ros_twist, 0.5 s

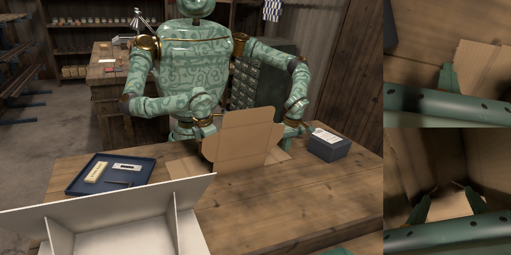R 528 -105 76, 5 23 -97, 100 -1 4, 71. L 537 253 12, 1 0 -100, -2 -100 0, 0. Base. Camera 1201 -440 583, -82 31 -48, 35 94 2

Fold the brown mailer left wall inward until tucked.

right_twist: {linear: {x: 0.000, y: 0.000, z: 0.000}, angular: {x: 0.00, y: 0.00, z: 0.00}}
right_gripper: {position: 0.071}
left_twist: {linear: {x: -0.001, y: -0.002, z: 0.026}, angular: {x: -0.28, y: 0.00, z: 0.01}}
left_gripper: {position: 0.000}
cmd_vel: {linear: {x: 0.000, y: 0.000}, angular: {z: 0.000}}
